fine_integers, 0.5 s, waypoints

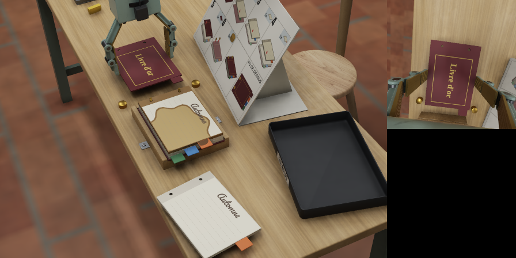R 823 -654 39, -1 2 -100, -100 1 1, 149. Camera 1245 753 1130, -27 -68 -68, -91 41 -5
82339,-65382,3909,-22112,22239,262,14900

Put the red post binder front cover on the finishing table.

82344,-65341,1015,-22146,22265,18,13665
